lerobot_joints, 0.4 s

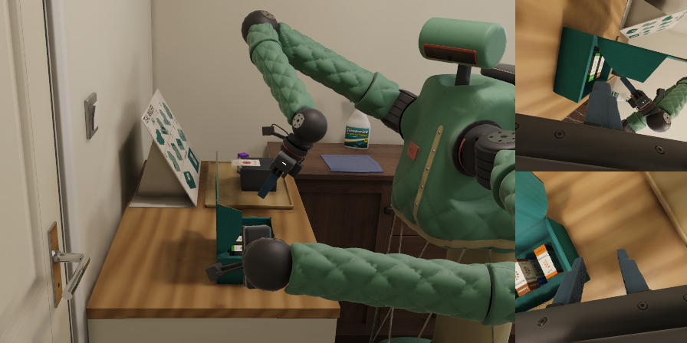R joints 120 20 -111 124 -98 81 -48, 631 42 116, 47 -17 -87, -47 -88 -8, 42. L joints 76 68 -75 93 151 -73 9, 765 375 124, -8 -93 -37, -3 -37 93, 0. Torso joints 540. Camera 1034 1337 647, -27 -90 -33, -96 27 4
{"right_j1.pos": 119.9, "right_j2.pos": 19.6, "right_j3.pos": -111.4, "right_j4.pos": 123.8, "right_j5.pos": -98.5, "right_j6.pos": 81.4, "right_j7.pos": -47.8, "right_grip.pos": 38, "left_j1.pos": 76.4, "left_j2.pos": 68.2, "left_j3.pos": -75.4, "left_j4.pos": 92.8, "left_j5.pos": 151.3, "left_j6.pos": -73.0, "left_j7.pos": 9.2, "left_grip.pos": 0, "t1.pos": 540.3}

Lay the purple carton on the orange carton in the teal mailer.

{"right_j1.pos": 120.7, "right_j2.pos": 32.1, "right_j3.pos": -112.6, "right_j4.pos": 128.8, "right_j5.pos": -94.1, "right_j6.pos": 81.1, "right_j7.pos": -46.5, "right_grip.pos": 38, "left_j1.pos": 76.3, "left_j2.pos": 68.2, "left_j3.pos": -75.4, "left_j4.pos": 92.7, "left_j5.pos": 151.4, "left_j6.pos": -73.1, "left_j7.pos": 9.1, "left_grip.pos": 0, "t1.pos": 541.4}
